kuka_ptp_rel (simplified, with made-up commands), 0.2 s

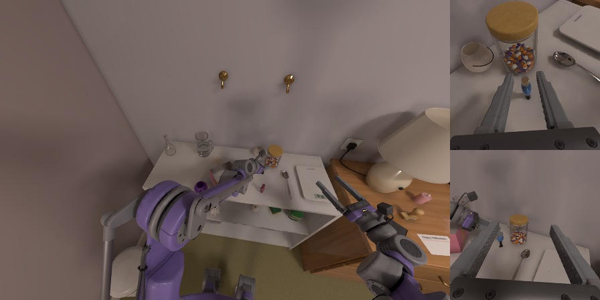R joints 46 4 134 94 74 88, 410 -322 246, 89 46 -7, 46 -89 -5, 80. L joints -19 26 126 27 33 142, 583 -113 86, 62 -51 -59, -63 -77 0, 35. Torso joints 266. Camera 38 14 743, 68 12 -72, 18 -98 0

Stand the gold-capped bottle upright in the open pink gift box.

L: PTP_REL {A1 -0.05, A2 0.16, A3 0.14, A4 -0.07, A5 -0.01, A6 0.08}
